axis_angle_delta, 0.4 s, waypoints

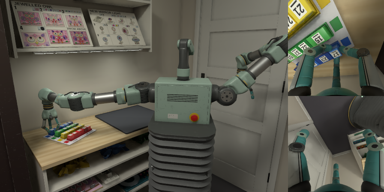R 347 -362 238, 0 0 -100, 0 100 0, 142, tips 0 -82 147, 71 41 147, -71 41 147. L 45 830 39, 2 0 -100, -95 30 -2, 25, tips 0 18 144, 19 -9 145, -20 -9 145. Base. Camera -1050 -6 584, 95 19 -25, 20 -98 -1

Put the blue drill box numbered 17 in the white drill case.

right position: 0.0 0.0 0.0; rotation: 0.52 -0.83 0.19 0.1
left position: 0.0 0.0 -0.3; gripper: 1.0; thumb: 0.0 -0.2 -0.1; index: -0.9 0.1 -0.4; middle: 1.0 0.2 -0.4
